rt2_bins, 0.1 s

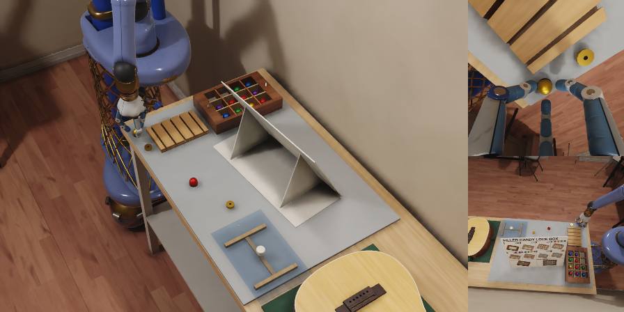R 376 -175 41, 0 0 -100, 37 -93 0, 35, tips 0 -25 146, 23 13 147, -22 12 147. Base. Camera 1756 -648 1441, -57 36 -73, 53 85 0

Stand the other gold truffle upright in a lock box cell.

0 129 128 127 128 128 128 208 128 129 128 127 128 128 129 127 128 128 128 128
